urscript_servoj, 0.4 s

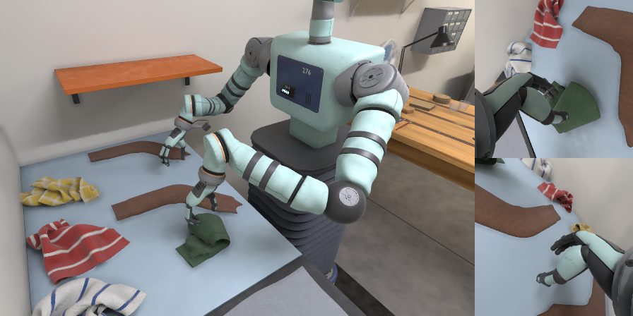R joints 9 37 -17 126 51 -94 55, 414 -230 857, 1 0 -100, 98 18 0, 53, tips 12 6 104, 18 72 105, 4 72 105. L joints 51 33 -46 103 79 -116 96, 470 97 887, -31 0 -95, -95 4 31, 39, tips 12 -14 104, 18 -65 105, 3 -65 105. Torso joints 271. Base. Camera 727 594 1414, -49 -69 -53, -83 56 3
servoj([0.1640, 0.6501, -0.2894, 2.1978, 0.8913, -1.6415, 0.9530]) # right
rq_move(88) # right
set_thumb([0.012, 0.006, 0.104]) # right
set_index([0.018, 0.072, 0.105]) # right
set_middle([0.004, 0.072, 0.105]) # right
servoj([0.8833, 0.5842, -0.7998, 1.7923, 1.3818, -2.0193, 1.6786]) # left
rq_move(133) # left
set_thumb([0.012, -0.014, 0.104]) # left
set_index([0.018, -0.065, 0.105]) # left
set_middle([0.003, -0.065, 0.105]) # left
set_torso([0.271])
set_base([0.000, 0.000, 0.0000])

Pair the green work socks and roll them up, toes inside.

rq_move(87) # right
servoj([0.7753, 0.6327, -0.8475, 2.0424, 1.0741, -1.9591, 1.7301]) # left
rq_move(104) # left
set_thumb([0.013, -0.008, 0.104]) # left
set_index([0.018, -0.071, 0.105]) # left
set_middle([0.003, -0.071, 0.105]) # left
set_base([0.000, 0.000, -0.0002])
